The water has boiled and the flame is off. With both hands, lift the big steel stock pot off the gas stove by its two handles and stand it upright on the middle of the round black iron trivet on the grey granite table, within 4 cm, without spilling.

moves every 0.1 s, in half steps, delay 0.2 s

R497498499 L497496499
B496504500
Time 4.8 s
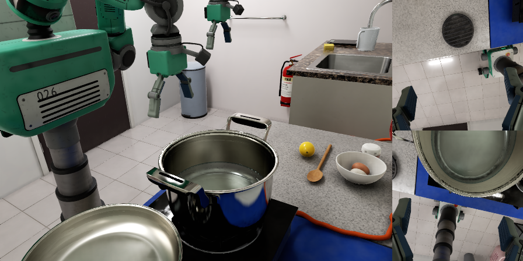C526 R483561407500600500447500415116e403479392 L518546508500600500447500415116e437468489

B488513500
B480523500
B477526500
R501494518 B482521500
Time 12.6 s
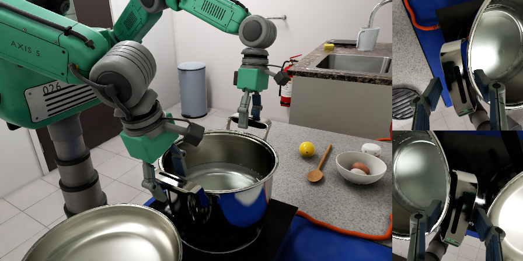C526 R484578358519597517442525422051e394496363 L529579418489597478442475422051e472501483

R498496502500500500460 L498496502500500500460
R499496504500500500460 L498498502500500500460
L499498504
hold
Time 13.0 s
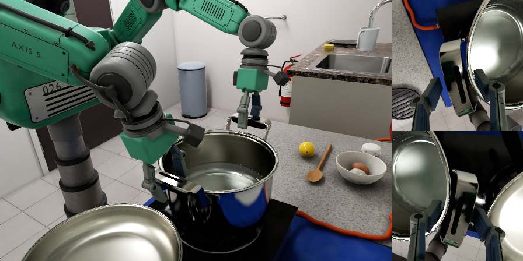C526 R484578358519597517442525422051e394496363 L529579418489597478442476422051e472501483

R498496502500500500464 L499496504498500498460
L499496504498500500490
L499496504500500500490
L499496504500500500490
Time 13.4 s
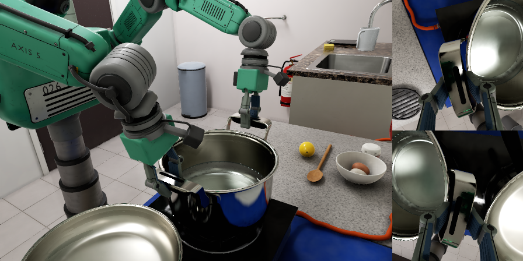C526 R484579357519597517442525422022e394496363 L529579418489597477442476422022e472500483

hold
hold
hold
hold
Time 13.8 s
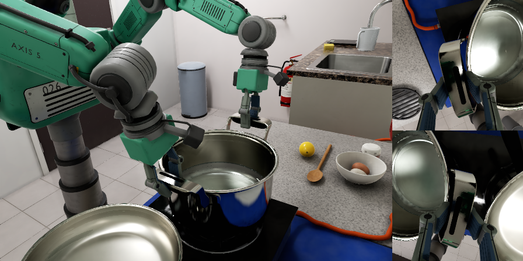C526 R484579357518597517442525422022e394496363 L529579418489597478442476422022e471500483

hold
hold
Re503516487
Re498526474
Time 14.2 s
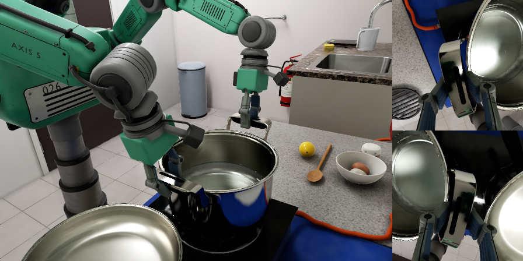C526 R484579357518597517442525422022e394496363 L529579418489597478442476422022e471500483

R501494506e494536462
Re493542459
Re493546459
Re493548461
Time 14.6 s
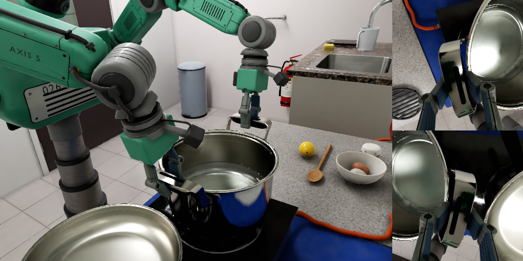C526 R484579357518597516442524422022e392501357 L529579418489597478442476422022e471500483

Re496550464
R501492506e497546470 L499494504
R501486506e500528484 L499488504
R502478508e503510497 L499480506
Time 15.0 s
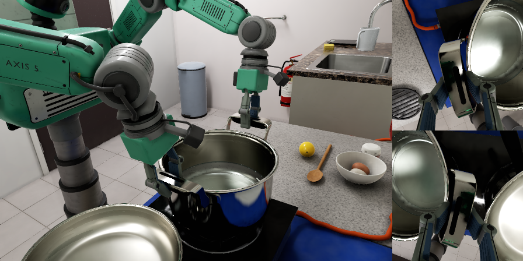C526 R484579357518597516442524422022e390509350 L529579418489597478442476422022e471500483

R503462516e505498505 L501464514
R502446528 L500448527
R502430547 L500442547
R505434567 L503438567
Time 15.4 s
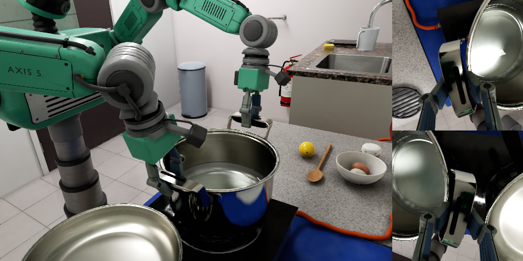C526 R485577359517597517442524422022e390509350 L530576419489597479442476422022e471498485

R511448588 L511448586
R516464599e529488530 L516464597
R517474603 L517478603
R517480605 L515482605e514480546
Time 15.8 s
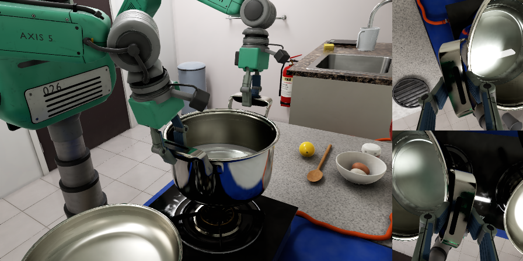C526 R488567376518597517442524422022e393502357 L533567436490597478442476422022e470488495

R515484605 L513486606
R513486604 L513486604
R515484603501500496500 L515486603
R515486605e544500552 L515488605
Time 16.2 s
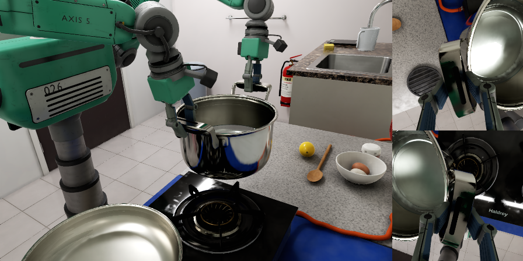C526 R492566395517597517442524422022e400499367 L537566456490597478442476422022e470481507

R515486603e544506552 L513490604
R513488602e545506555 L513490602
R513486602 L512488600
R512486600 L512486600
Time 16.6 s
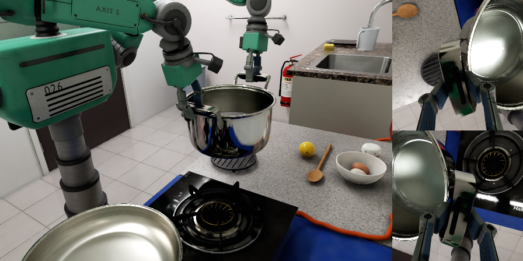C526 R496566418518597516442524422022e409497380 L541566479489597478442476422022e473478520

R512486600 L512488600
R512490600e545524564 L512490600
R514498597e547534561 L512498598
R513510593 L511508594
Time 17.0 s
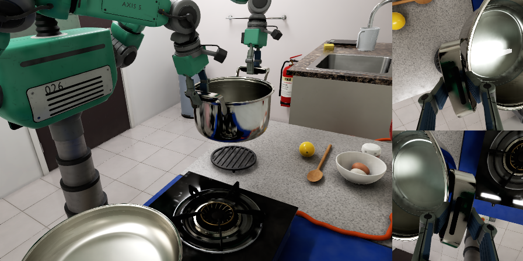C526 R500566441518597516442524422022e416498395 L546566501489597478442476422022e475477533

R511524586 L509524586e535526539
R506536574 L506536572
R503544551e535548539 L503546551
R501544531e535556517 L498546529
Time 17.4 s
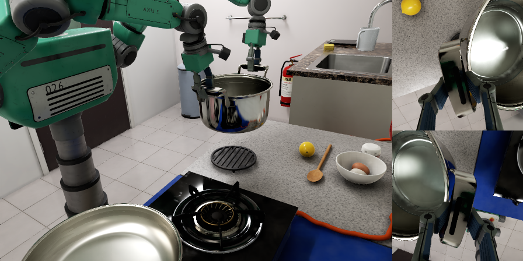C526 R505572461518597516442524422022e423504408 L550572522490597478442476422022e479480543

R497538513e529554502 L497538513
R493526504e524546499 L492526502
R491512498 L491512498
R489500498 L491502496
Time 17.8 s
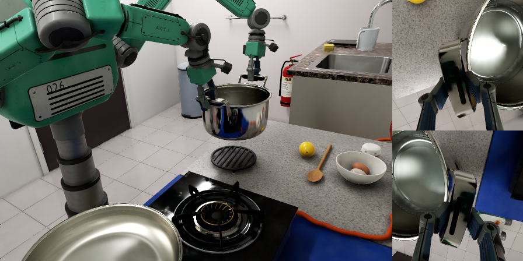C526 R506584468518597516442524422022e428513408 L551585529490597478442476422022e483484546

R491492498
hold
R494486499
hold
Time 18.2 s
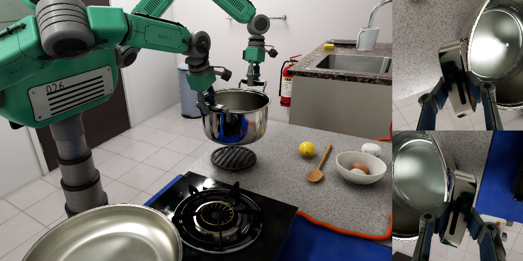C526 R506587468518597517442524422022e428515408 L551587529489597478442476422022e484485546

R492488500 L493490497
R491494498 L491496496
R491504496 L491504496
R491520496 L490520494
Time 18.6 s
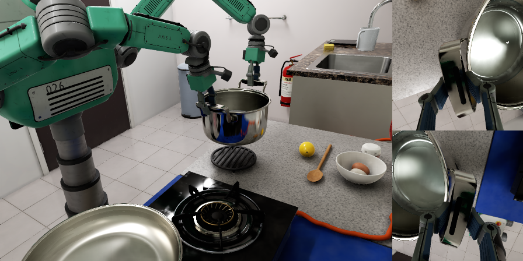C526 R506588468518597516442524422022e428515408 L551588529489597478442476422022e485486546

R491532496 L490534494
R491542498 L493544495
R492544500 L493546497
R492544500e518542506 L491546498
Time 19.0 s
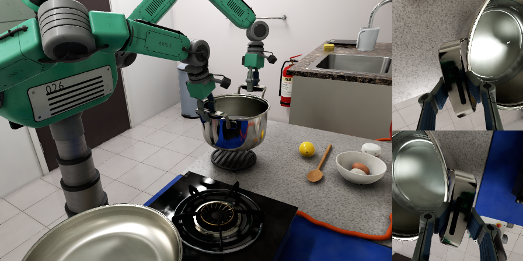C526 R505597467518597517442524422022e430518408 L550598528489597478442476422022e489489546

R492538500 L491540498
R493528497 L493530497
R493518497 L493518497
R492508500 L491510498
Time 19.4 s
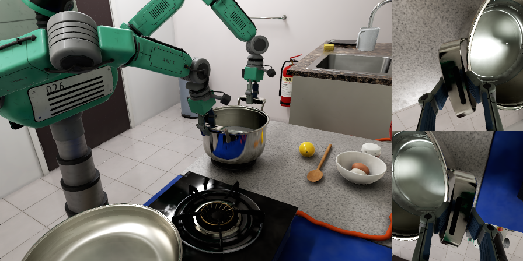C526 R505609467518597517442524422022e432524408 L550609528489597478442476422022e494496546

R492504500 L491504498
R494502499 L493502497
R494502499 L494502499
L494504499
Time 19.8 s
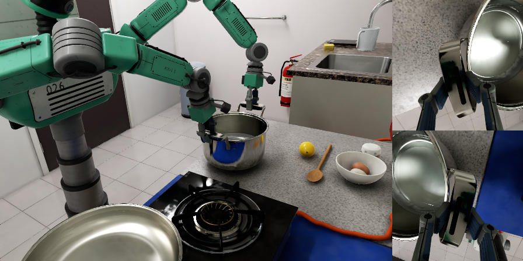C526 R505612467519597517442525422022e432526409 L550612528490597478442476422022e495498546

hold
hold
R494510501500498500530 L492512500498500502530
hold
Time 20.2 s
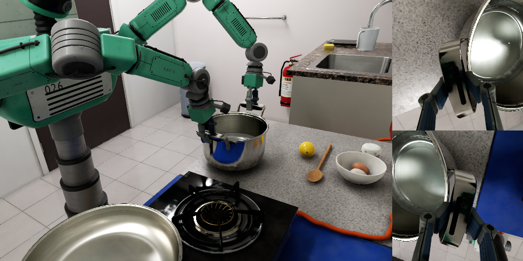C526 R505612467519597517442525422022e433526409 L550612528490597478442476422022e496498546

hold
hold
R494504499
L496496499
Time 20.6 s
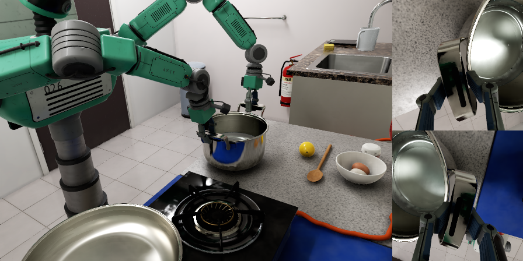C526 R505614468519597517442525422027e433527409 L550614528489597477442475422052e496499547

hold
hold
R496494499 L498494500
R495486497 L498486502
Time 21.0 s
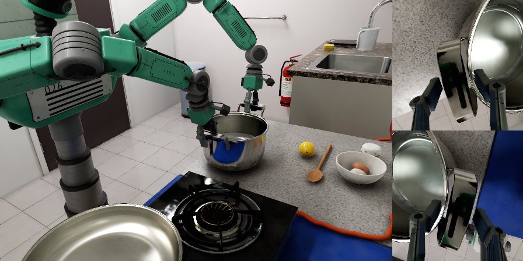C526 R505614468519597517443525422052e433527409 L550614528489597477442475422052e496500547

R491474496500500500540 L497474505500500500540
R486458493500500500540 L498458511500500500540
R480444492500500500540e491474486 L497442515502500500540
R470428494500500500540e486462483 L491428523502500500540
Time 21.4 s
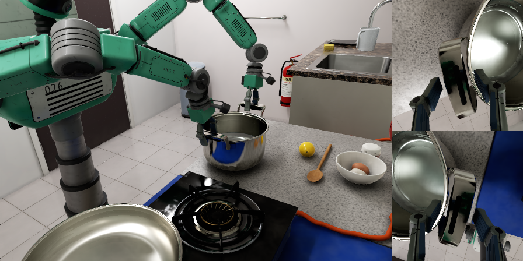C526 R504611467519597517443525422052e432524408 L550611529489597477442475422052e494497548

R461422499500502500540 L484420528500500500540
R452424505500500500540 L475422536500500500540
R447432512500500500523 L468432538500500500526e463464517
R450446515 L465446535
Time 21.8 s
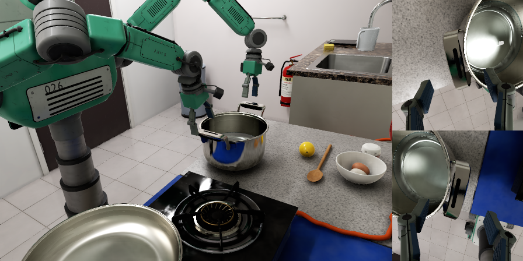C526 R496594467519597517442525422092e426511404 L547594535489597477442475422105e486487551

R456464514 L465462528
R468478511 L474476520
R481486508e500500500 L484486512
R490494502
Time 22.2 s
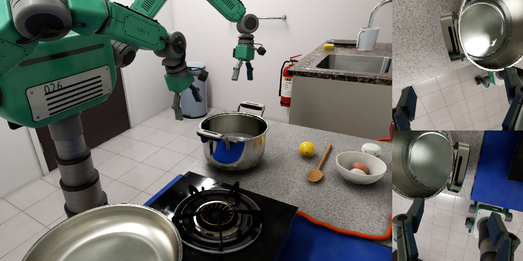C526 R488586470519597517442525422101e421502403 L541586541489597477442475422116e478481555

R496498499 L498496500
hold
hold
L496496499
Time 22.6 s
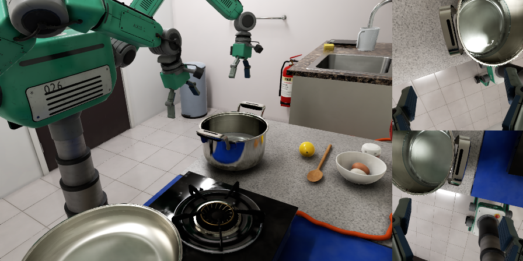C526 R486585470519597517442525422116e421502403 L540585543489597477442475422116e478480555

hold
hold
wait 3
R495498495 L495494497
L495494495
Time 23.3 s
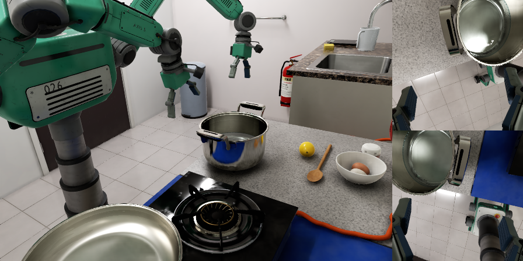C526 R486585470519597517442525422116e421502403 L540585543489597477442475422116e478480555

hold
hold
hold
hold
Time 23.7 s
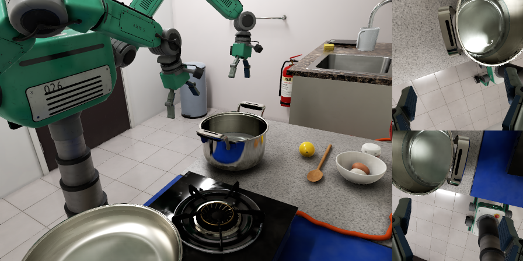C526 R486585470519597517442525422116e421502402 L540585542489597477442475422116e477480555

hold
hold
hold
hold
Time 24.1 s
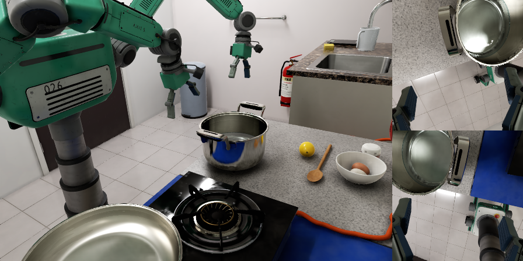C526 R486585470519597517442525422116e421502402 L540585542489597477442475422116e477480555

hold
hold
hold
hold
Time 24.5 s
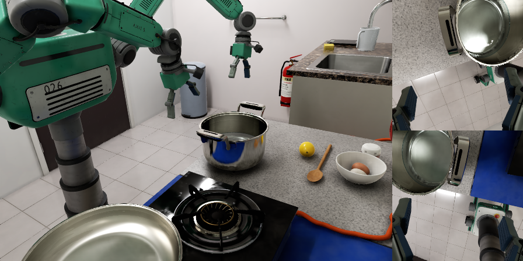C526 R486585470519597517442525422116e421502402 L540585542489597477442475422116e477480555

done
